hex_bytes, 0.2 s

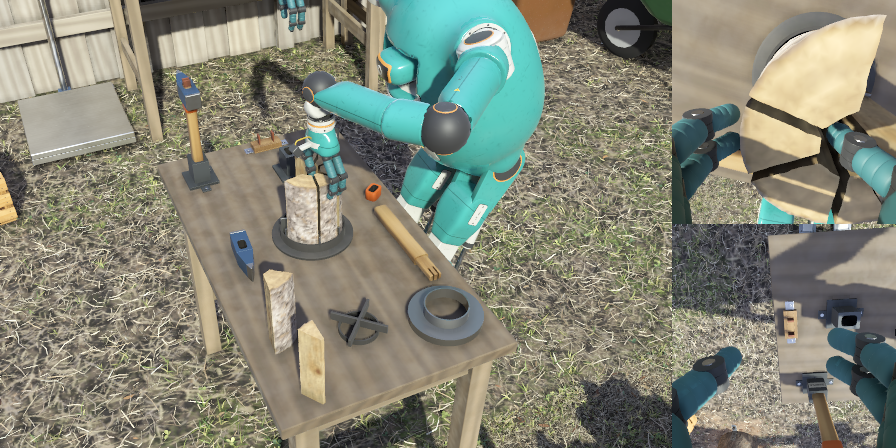R -122 803 1809, 0 100 -1, 40 -1 -91, 63, tips 0 -40 146, 12 39 146, -12 39 146. L -34 985 1347, 1 100 -1, -61 2 79, 63, tips 0 40 145, 12 -40 147, -12 -39 147. Base. Camera 1879, 0 63 77, 100 1 0

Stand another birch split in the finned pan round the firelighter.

8008008008008008008028008008008008008008008008007FF7FF7AE800800800801800800800800800800800800800800800800
